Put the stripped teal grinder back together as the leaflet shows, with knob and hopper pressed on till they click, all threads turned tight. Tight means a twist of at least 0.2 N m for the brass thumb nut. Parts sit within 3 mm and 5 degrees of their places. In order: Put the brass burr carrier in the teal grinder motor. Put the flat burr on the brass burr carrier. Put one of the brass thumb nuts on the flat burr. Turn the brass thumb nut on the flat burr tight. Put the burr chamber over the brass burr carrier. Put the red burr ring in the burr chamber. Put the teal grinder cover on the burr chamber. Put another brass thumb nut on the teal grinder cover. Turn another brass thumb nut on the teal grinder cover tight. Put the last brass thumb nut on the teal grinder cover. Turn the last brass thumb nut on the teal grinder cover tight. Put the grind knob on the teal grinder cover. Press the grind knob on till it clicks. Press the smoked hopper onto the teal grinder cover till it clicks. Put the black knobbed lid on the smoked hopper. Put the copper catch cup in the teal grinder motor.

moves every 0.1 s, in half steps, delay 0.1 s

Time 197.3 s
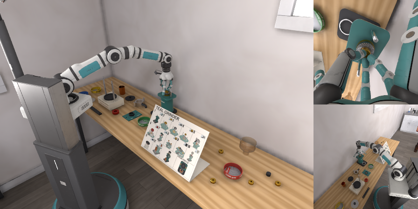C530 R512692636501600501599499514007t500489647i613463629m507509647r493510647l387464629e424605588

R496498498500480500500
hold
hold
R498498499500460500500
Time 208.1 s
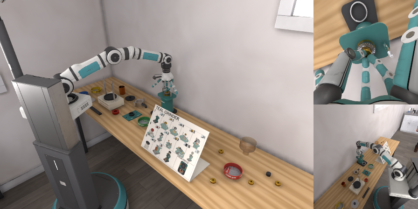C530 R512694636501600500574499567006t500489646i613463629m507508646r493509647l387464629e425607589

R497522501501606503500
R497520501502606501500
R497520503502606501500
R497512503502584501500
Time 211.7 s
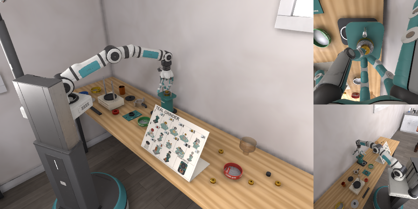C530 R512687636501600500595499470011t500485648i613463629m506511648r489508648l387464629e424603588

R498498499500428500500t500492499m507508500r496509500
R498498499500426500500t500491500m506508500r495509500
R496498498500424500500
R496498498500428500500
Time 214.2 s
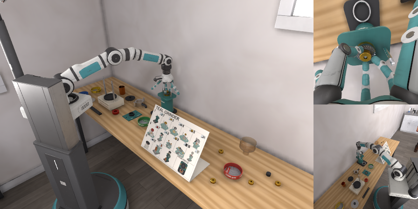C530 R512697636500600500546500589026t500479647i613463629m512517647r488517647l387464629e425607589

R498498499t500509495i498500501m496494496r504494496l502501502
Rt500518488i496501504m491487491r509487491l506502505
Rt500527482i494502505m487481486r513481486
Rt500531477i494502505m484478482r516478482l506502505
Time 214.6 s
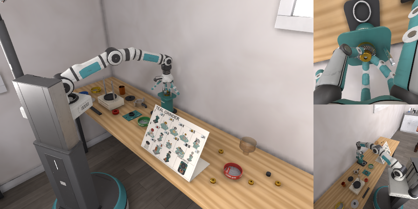C530 R512697636500600500546500589021t500481646i611464631m511515645r489515645l389464631e425608589

Rt500531477i494502505l506502505
R498496499501502498500i494502505l506502505
R498496499501518498500i494502504m485478482r515478482l506502504
R498496499500534500500i494502504l506502504
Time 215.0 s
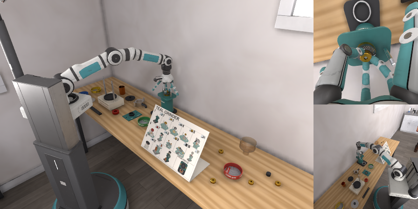C530 R512697636500600500546500589019t500482645i604466637m510515645r490514645l397467637e425607589

R497496501502542501500i494502504m484478482l507502504
R497496501502542501500i493502504m482479482r513477483l507502504
R496496500500542500500
R497496501500544500500r512477483l505502503
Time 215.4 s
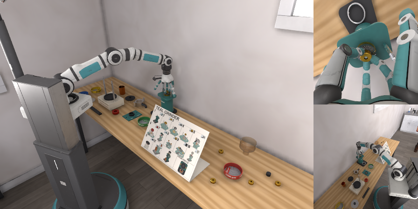C530 R512697636500600500569500573019t500482645i597468642m512514645r492515645l404469642e425608589

R497496501501544498500i497501502l504501502
R497496501501544498500i497501502
R497496501500542500500
R497496501502540501500i499500500l502500500
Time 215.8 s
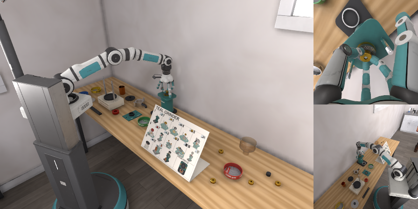C530 R512697636500600500590500543019t500482645i591470645m511514645r491515645l410471645e425608589

R497496501502526501500
hold
Ri499501500
R497496501501500498500
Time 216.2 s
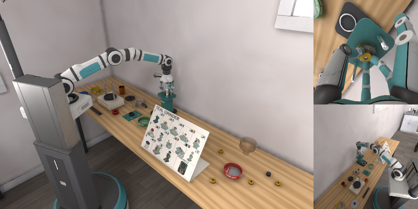C530 R512697636500600500596500529019t500482646i591470645m511514645r491515645l412471645e425608589

hold
Ri499500500r512476483
R497496501500498500500
R497496501500486500500
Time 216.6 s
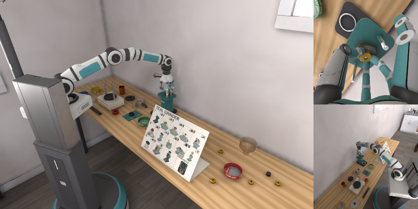C530 R512697636500600500596500529019t500482646i589471645m511514645r491515645l412471645e425607589

R497496501500474500500t500524484m486484487r510482488
R497496501501478498500t500509495m496494496r504494496
Rt500499500m501499500r501501500
Rm502500500
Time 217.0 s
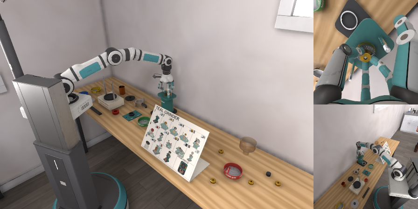C530 R512697636501600500591499542021t500481646i589471645m510515645r489514645l412471645e425607589

Rm502500500r501501500
Rt500500499r501501499
Rt500498499i503499499m503502500r499503499l497499499
Rt500494500i510497495m504505501r496506500l490497495
Rt500493500i516495491m504506501r495506501l487496493
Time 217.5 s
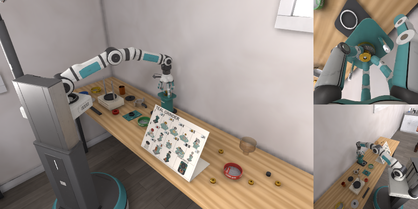C530 R512697636501600501591499542027t500478646i590470644m513516645r489517645l410470644e425607589

Rt500496501i516495490r496504501l487496492
R497496497500496500500i513496490l488496492
R496496498500476500500i508497493r499500501l490497492
R496496498500454500500i505498495l492498494
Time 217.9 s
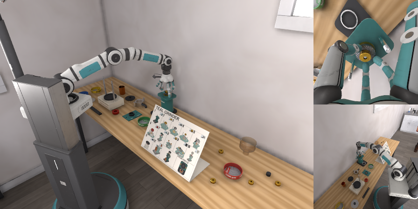C530 R512697636500600501587499549038t500472647i609464632m516522646r484522646l392465634e425607589

R498498499500442500500i503499497l495499496
R498498499500442500500t500502500i502500498m499500501r501499500l497499497
R496498498500442500500t500503499i501500499m498499500r502497499l499500499
R496498498500446500500t500513494i499501502m493491495r507490495l502501502
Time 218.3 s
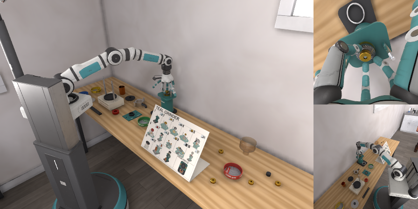C530 R512697636500600501563499578037t500474647i612464629m516522647r484522647l388464630e425608589

R496498498500466500500t500501500i501500500m499499500r501499500l498499498
Rt500507497i497501503m496494497r504495497l499500499
R498496499501498498500t500495503i500500499m503503503r497504503l497499497
Rt500496502m501502502r499502502
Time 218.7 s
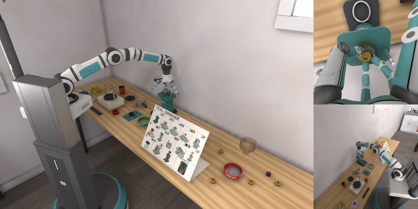C530 R512697636500600501545499589025t500479644i611464631m512517644r488516644l390464632e425608589

Ri502499498m500500502r501499502
Rm498497500
Rm497496500r503496500l498499498
Rt500507497i499500501m497496497r503495497
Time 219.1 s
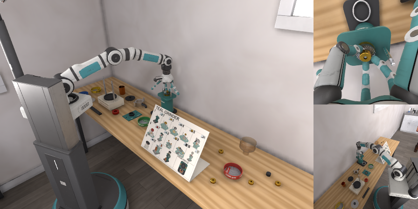C530 R512697636500600501545499589028t500475647i613463629m512517647r488516647l389464631e425607588

Rt500520490i496501504m490487491r510486491l501500501
Rt500530481i494502505m485479483r516478482l504501504
Rt500529479i494502505m484477481r517477480l507502506
Rt500526482i494502505m486480484r515479482l507502506
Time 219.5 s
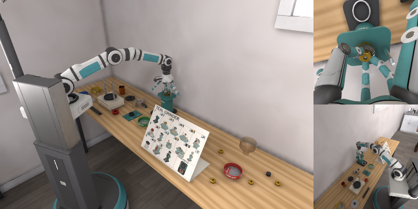C530 R512697636500600501545499589020t500481644i607465634m509515645r490514645l392465634e425607588

R498498499t500528480i494502505m485477482r517477480l506502505
R498500499500502500500i494502505l505502504
R498500499500518500500i494502504
R498500499500534500500i495502504l503501502
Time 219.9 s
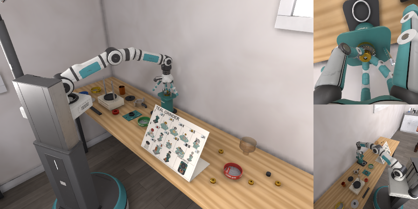C530 R512697636500600501548499588019t500481644i602467639m509514645r490514645l398467639e425607589

R496498498500540500500
R496498498500542500500t500525483i497501502m485481485r512479484
R496498498500544500500t500528480i501500499m481480482r512476482l502501501
R496498500500544500500
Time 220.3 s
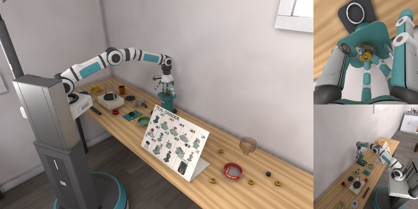C530 R512697636500600501572499570019t500481644i597469642m513512645r494515645l401468640e425607589

R496498500500542500500m479481481r510475482l503501502
R496498500500542500500l504501502
R496498500500544500500
R496498500500542500500
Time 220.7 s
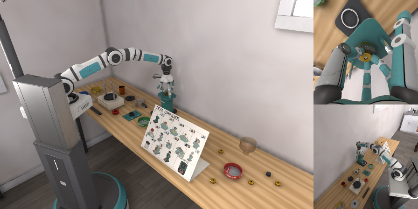C530 R512697636500600500590500544019t500481644i595469643m513512645r494516645l405469643e425608589

R496498500500526500500m478483482r508473482l503501501
hold
Rt501528480r507472482l503501501
Rt501528480m477483482l503501501
R497498501500498500500
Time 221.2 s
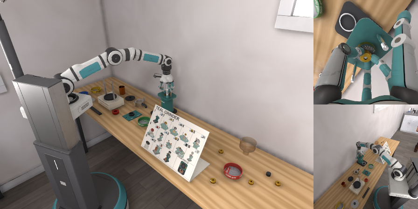C530 R512697636500600500596500530019t500481644i595469643m513512645r495516645l409471644e425608589

R498496499500486500500t501528479m477484481r506472481
R496494498500474500500t501522485i503499498m485485487r509479486
R496494498501480498500t500508496i501500499m494495496r503492496
Rt500499500i501500500m501500500r501501500l499500500
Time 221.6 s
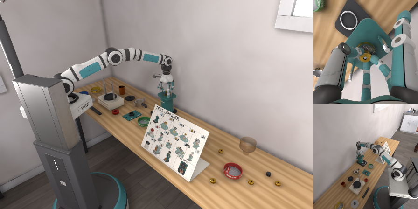C530 R512697636501600500591499542020t500481645i595470643m512512645r493516645l411471645e425607589

Rm501500500
Ri502499499m501500500r501501500
Rt500500499r501500499
Rt500497500i503499498m502503500r498503499l496499498
Rt500495500m503505499r496504499
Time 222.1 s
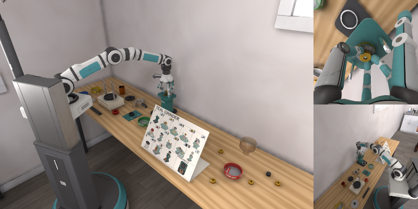C530 R512697636501600500591499542025t500478645i596469643m514514645r492519645l409471645e425607589

Rm503504500
Rt500497501i507498495m502504501r495503501l491497494
R498496499500496500500i508497494m500504501r496501501l487495492
R498498499500476500500t500499501i513495490m500503501r496501501l487496491
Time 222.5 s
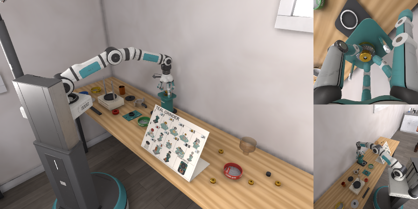C530 R512697636501600500590499543036t500473646i599468641m517519646r487522646l400468639e425607589

R496498498500454500500i511496491m500503501r497500501l489496492
R496498498500442500500i507498494l493498494
R498496499500440500500t500500501i507498493m499500501r499499501l494498495
R498498499500442500500t500502499m498498499r501498499l497499497
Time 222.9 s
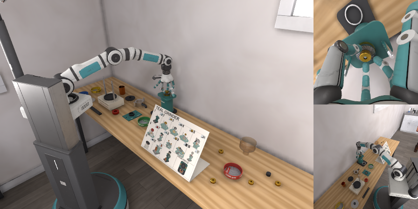C530 R512697636500600500567499575038t500473646i607466635m516522647r484522647l389464631e425607589

R496498498500446500500t500513494i504499496m492490494r507490494l502501502
R496498498500466500500t500502500i505498495m499499500r501499500l500500499
Rt500507497i504499497m495494497r504494497l502500502
Rt500514492i501500499m492489494r508489494l505502504
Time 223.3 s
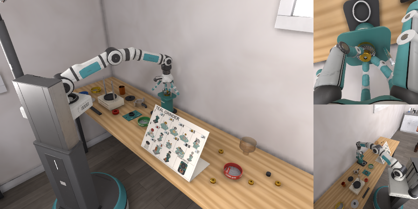C530 R512697636500600501545499589027t500478644i608465634m512517645r487517644l389464631e425607589

Rt500515492i496501503l506502505
Rt500521487i494502505m489484489r511485490l506502505
Rt500526482i494502505m487481485r513482486l506502505
R498498499t500526481i494502505m486481485r513481486l506502504
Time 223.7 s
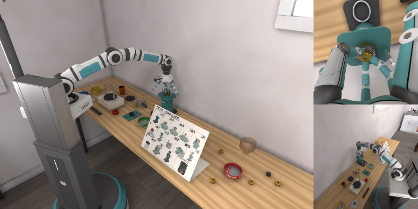C530 R512697636500600500546500589020t500481643i605466636m510514643r490514643l395466636e425608589

R498500499500502500500t500526481l506502504
R498500499500518500500l507502504
R498500499500536500500l507502504
R496500498500542500500m486481485l507502504
